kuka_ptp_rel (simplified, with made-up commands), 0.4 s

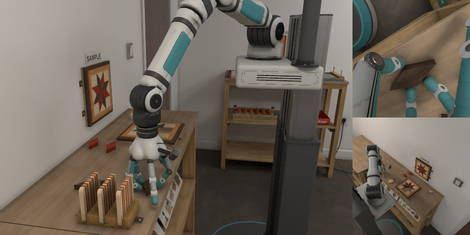R joints -56 62 78 0 39 52, 403 518 19, 0 0 -100, 100 9 0, 45, tips 0 -31 147, 111 -36 131, 18 25 147, -18 25 147, -109 -35 133. Torso joints 844. Base. Camera 185 1283 465, 17 -94 -30, -98 -18 0

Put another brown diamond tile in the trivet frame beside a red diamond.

GRIP(32.1)
SET_thumb({thumb_x 0.0, thumb_y 7.4, thumb_z 0.0})
SET_index({index_x -2.1, index_y -0.1, index_z 1.2})
SET_middle({middle_x -3.7, middle_y -6.1, middle_z 0.0})
SET_ring({ring_x 4.4, ring_y -5.8, ring_z 0.1})
